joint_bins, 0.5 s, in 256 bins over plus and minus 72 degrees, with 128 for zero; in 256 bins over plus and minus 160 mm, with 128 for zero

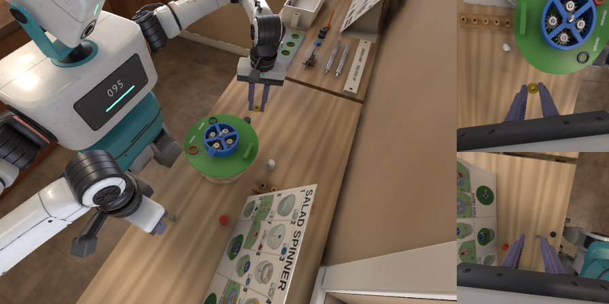R joints 111 51 -91 119 -71 98 -22, 370 -200 203, 0 -1 -100, -100 -2 0, 40. L joints 112 58 -99 111 104 -95 -19, 416 268 178, 0 0 -100, -95 -32 -1, 27. Torso joints 358. Base. Camera 594 -219 745, -26 44 -86, 87 49 -1

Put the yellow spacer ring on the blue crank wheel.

128 128 128 128 128 128 128 79 138 104 136 129 145 126 155 0 127 128 128 128
